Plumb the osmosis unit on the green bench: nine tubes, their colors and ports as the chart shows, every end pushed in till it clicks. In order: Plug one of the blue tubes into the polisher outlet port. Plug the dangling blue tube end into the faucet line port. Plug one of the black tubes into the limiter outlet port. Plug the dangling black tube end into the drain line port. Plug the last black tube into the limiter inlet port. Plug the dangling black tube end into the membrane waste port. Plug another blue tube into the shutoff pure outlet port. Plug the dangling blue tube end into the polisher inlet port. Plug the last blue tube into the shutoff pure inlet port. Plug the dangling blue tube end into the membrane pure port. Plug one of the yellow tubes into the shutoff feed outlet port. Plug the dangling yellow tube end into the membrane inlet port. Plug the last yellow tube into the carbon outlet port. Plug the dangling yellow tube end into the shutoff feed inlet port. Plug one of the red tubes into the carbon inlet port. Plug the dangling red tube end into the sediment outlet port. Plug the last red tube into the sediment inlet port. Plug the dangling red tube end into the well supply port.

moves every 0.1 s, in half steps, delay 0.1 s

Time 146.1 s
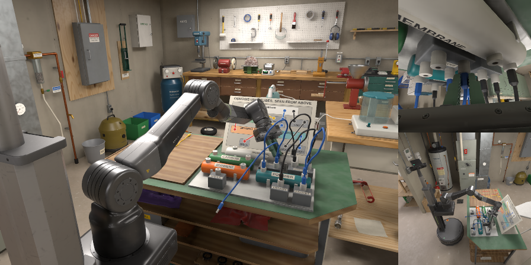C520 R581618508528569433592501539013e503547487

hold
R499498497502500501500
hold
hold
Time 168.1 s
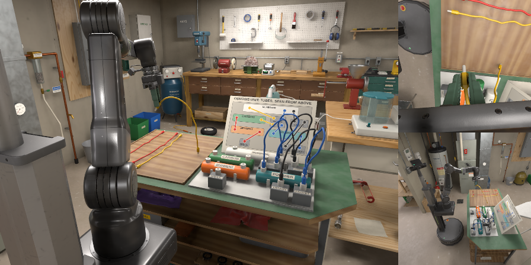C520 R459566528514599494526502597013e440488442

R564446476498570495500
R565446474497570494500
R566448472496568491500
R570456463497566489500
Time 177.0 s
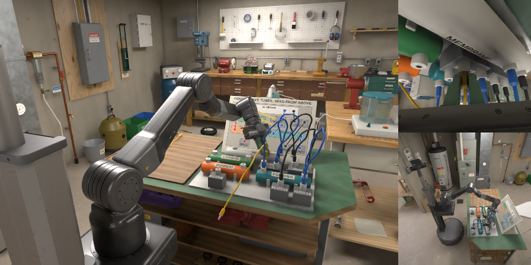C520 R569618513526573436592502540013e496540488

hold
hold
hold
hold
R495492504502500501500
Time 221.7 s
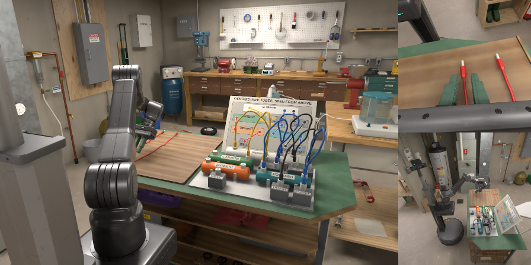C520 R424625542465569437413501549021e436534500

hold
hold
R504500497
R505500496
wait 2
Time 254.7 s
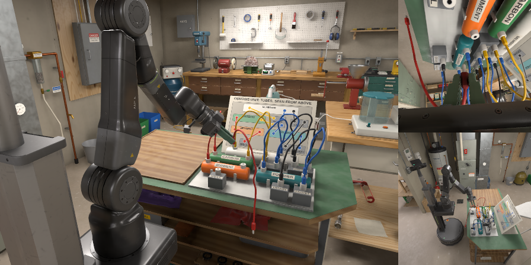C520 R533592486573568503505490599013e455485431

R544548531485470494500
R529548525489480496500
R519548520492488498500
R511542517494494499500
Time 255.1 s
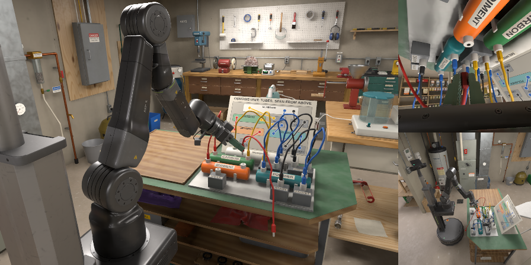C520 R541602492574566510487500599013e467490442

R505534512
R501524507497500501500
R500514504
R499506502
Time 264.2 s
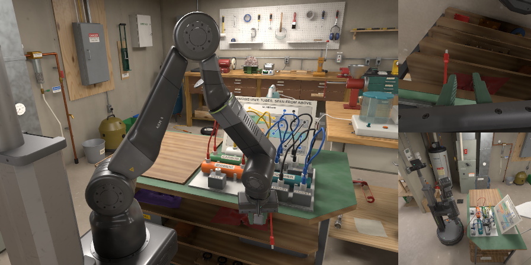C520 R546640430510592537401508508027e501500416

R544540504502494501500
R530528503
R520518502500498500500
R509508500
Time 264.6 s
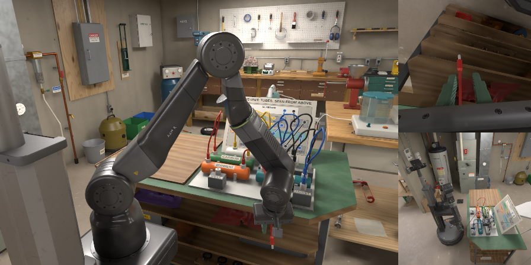C520 R556649431507592539400506505027e514509416

hold
hold
R499502502
R500510504
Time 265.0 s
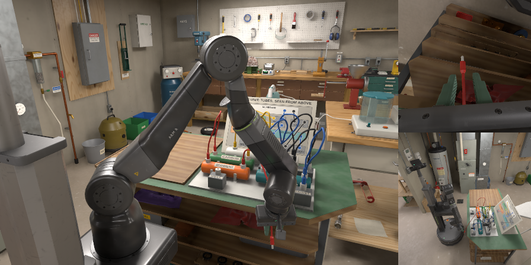C520 R558650431507592539400506504027e515511417

R501518510
R502526513
R501530514
R501532514497500501500
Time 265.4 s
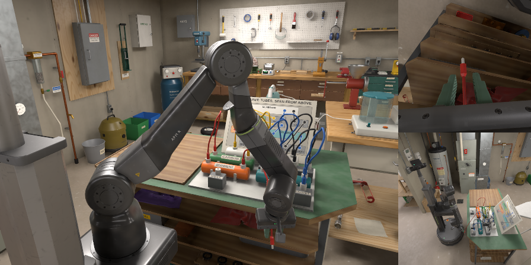C520 R558655433507592539400506504027e518514418

R503530515
R502528513
R502520508
R501512507
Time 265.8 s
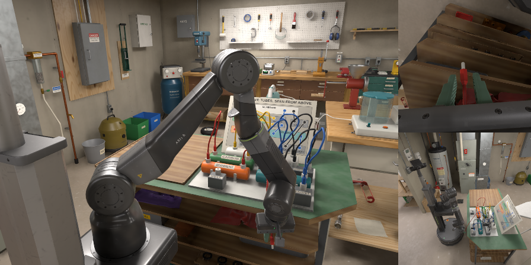C520 R559662436506592538400505504027e523519421

R498504504
hold
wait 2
R498500499
R500500500500500500473
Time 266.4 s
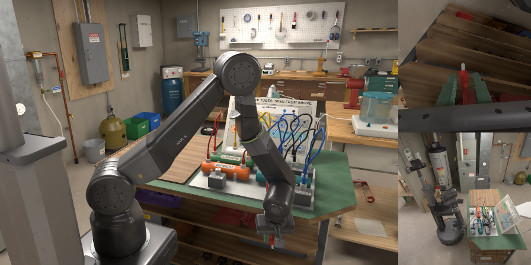C520 R559663437507592538400506504027e524520422

R500500500
R498500499
hold
hold
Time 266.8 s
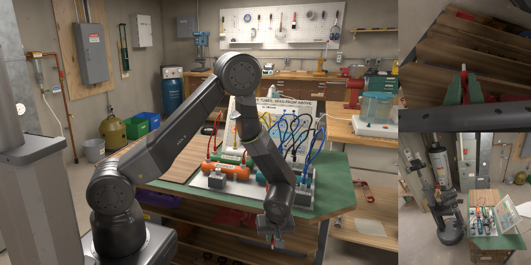C520 R559663437507592538400505504012e524521422

hold
R498490499
R498478499
R498460499
R498446499
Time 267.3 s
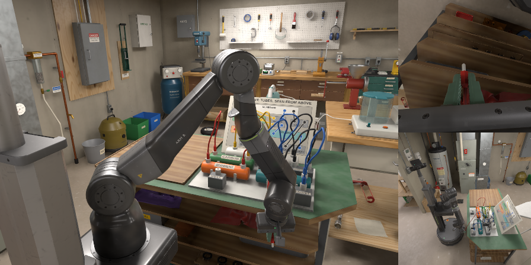C520 R559660436507592538400505504012e523519421

R496434498
R497426496
R497424496
R496424498
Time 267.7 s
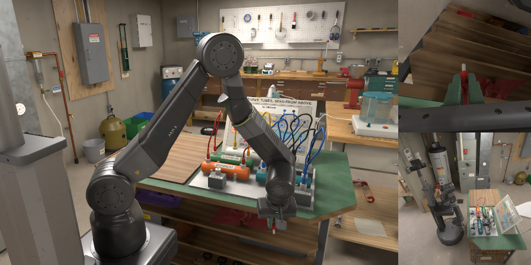C520 R559647436507592538400506504011e513509420

R496424500
R495422502
R489416512503498499500
R480412523504496500500
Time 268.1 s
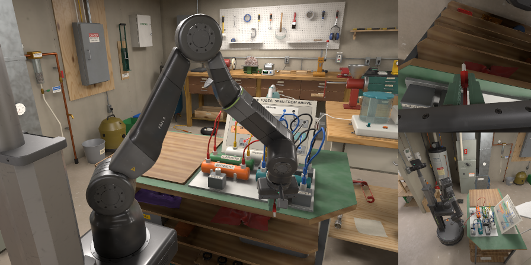C520 R558628436507592538400506504011e500500418

R469406535508496502500
R461404547510496503500
R449416559510494503500
R442432568511492504500
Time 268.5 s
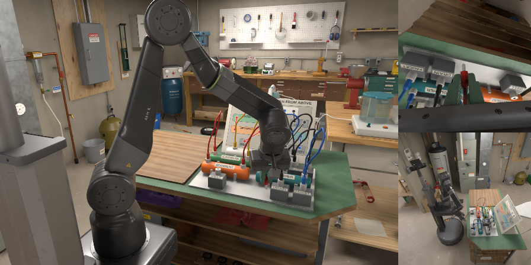C520 R551607445505590543400504501011e483491418

R435458581516490504500
R427480590518490505500
R421492598519490503500
R417500601519490503500
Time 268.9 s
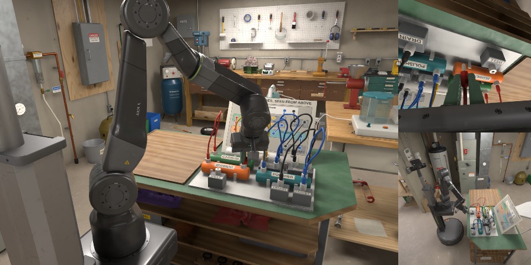C520 R537599463499585553400502495011e470486419

R421506593519490503500
R429512584517492502500
R445522566512494502500
R464534544508496502500
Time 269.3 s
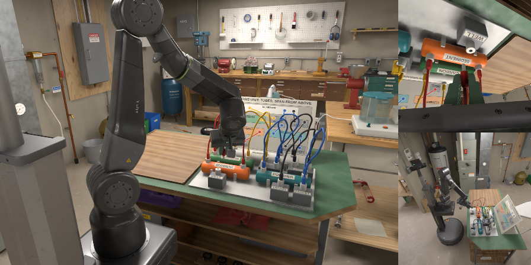C520 R520601483493578563401501488011e466486422

R483538523506498501500
R492538507
R498528499
R498516499
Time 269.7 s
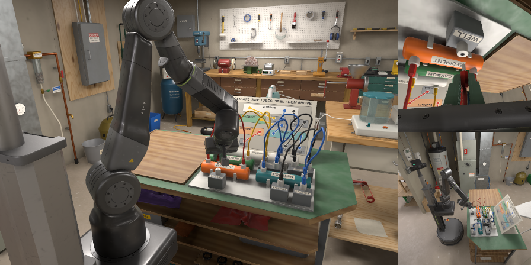C520 R517610488492575565401500487011e471488427

R498508499
hold
hold
hold
R500504500498500499500
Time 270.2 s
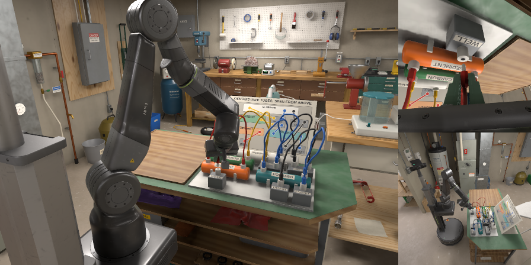C520 R517611487492575565401501487011e473489428

R500510500496500500500
R498512499
R498510499
R498510499
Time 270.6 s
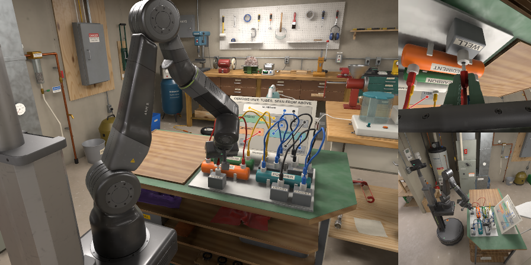C520 R517613487492577564401500487011e474489429

R500508500
R500504500
hold
hold
R498506499
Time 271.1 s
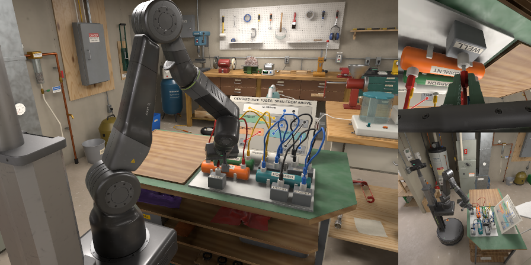C520 R517615487492577564401500487011e476490430

R498512499
R500514500
R500514500
R500516500
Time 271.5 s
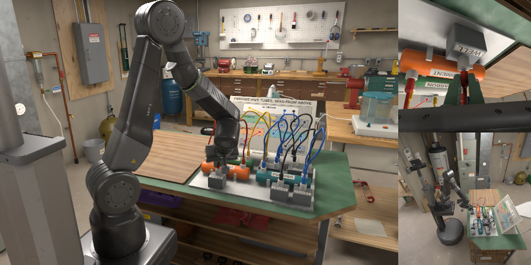C520 R517616487492576564401500487011e477490431

R500518500
R499516502
hold
hold
R499506502
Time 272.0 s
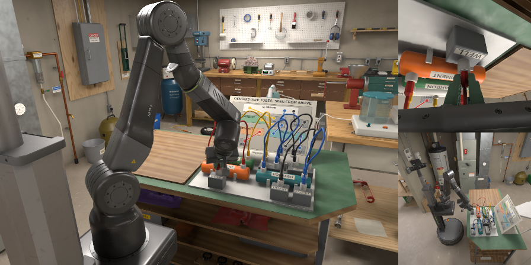C520 R517618487492576564401500487011e479491432

R499502502497500501516
R499500502
R498500499498500499500
hold
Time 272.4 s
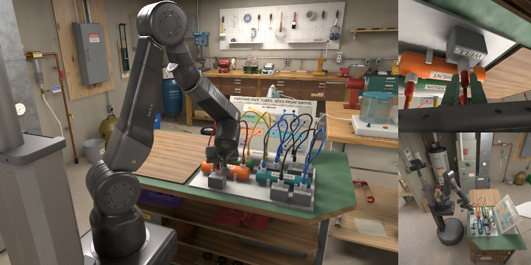C520 R517618487491577564401499487017e478491432

hold
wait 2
R499494497
R500486491
R499476481
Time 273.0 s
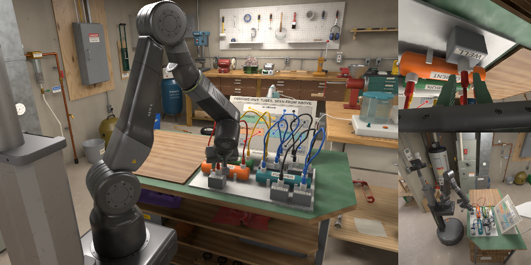C520 R517618487492577563401500487027e478491431

R498466474
R495456472496500498500
R486446476492500498523
R472438489487500499500
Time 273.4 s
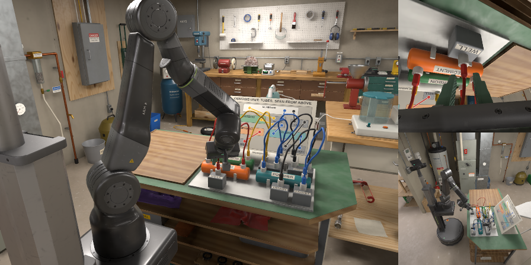C520 R517610482492578563401500487027e471488426

R462434499482500499500
R451430510479500497500
R444426515477500496500
R440424517475500495500
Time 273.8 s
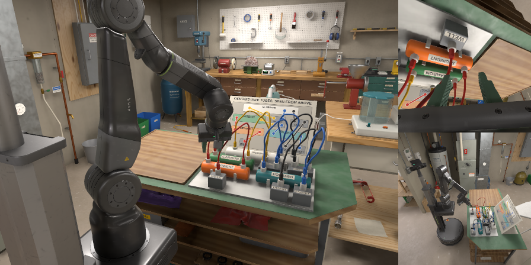C520 R509596481493585552401500487050e452483417

R440426517474500497500
R443426517474500497500
R446426516476500498500
R451434514479500497500
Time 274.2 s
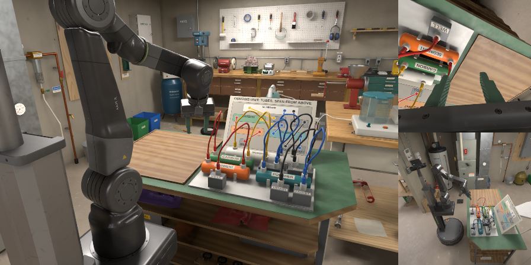C520 R496579485496594534401501487050e441482405

R459446512482500499500
R472462510487500499500
R483478506493500501500
R491490504497500501500
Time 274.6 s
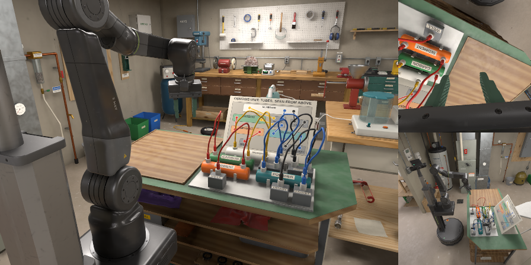C520 R487567488498598521401501487050e440482402

hold
hold
hold
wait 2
R501502498
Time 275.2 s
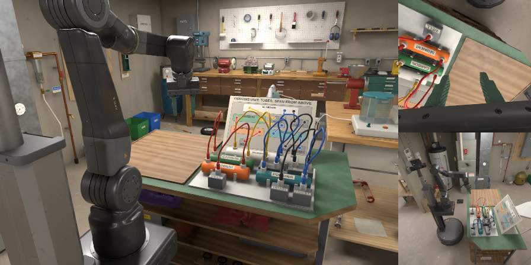C520 R486565488498598519401500487050e440482402

hold
hold
hold
hold
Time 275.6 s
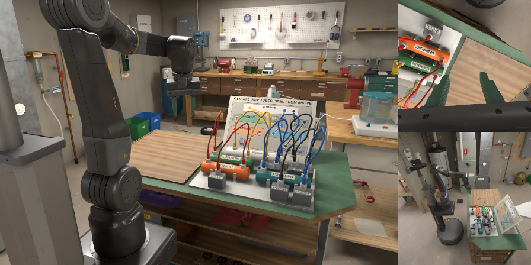C520 R487566488498598519401500487050e440482402

hold
hold
hold
hold
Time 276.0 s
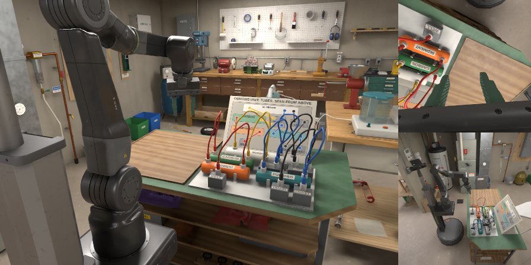C520 R487566488498598519401500487050e440482402

hold
hold
hold
hold
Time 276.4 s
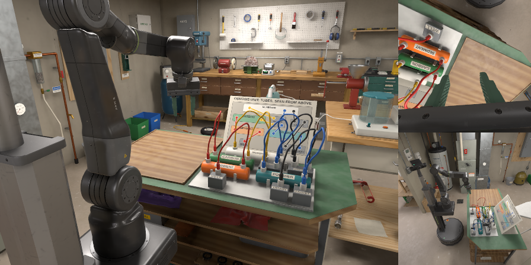C520 R487566488498598519401500487050e440482402

done
